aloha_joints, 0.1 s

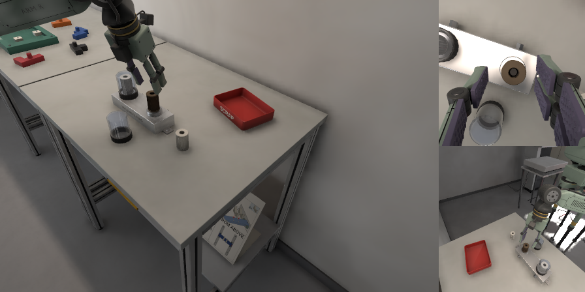R joints -88 102 72 102 -91 -93 126, 677 323 985, 27 19 -95, 62 -78 2, 51. Torso joints 613. Base. Camera 534 -311 1326, 37 65 -66, 89 -46 5
[-1.536, 1.777, 1.254, 1.774, -1.581, -1.625, 2.202, 0.43, 0.613, 0.000, 0.000, 0.000]

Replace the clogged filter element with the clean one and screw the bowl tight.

[-1.544, 1.745, 1.295, 1.812, -1.519, -1.564, 2.235, 0.37, 0.613, 0.000, 0.000, 0.000]
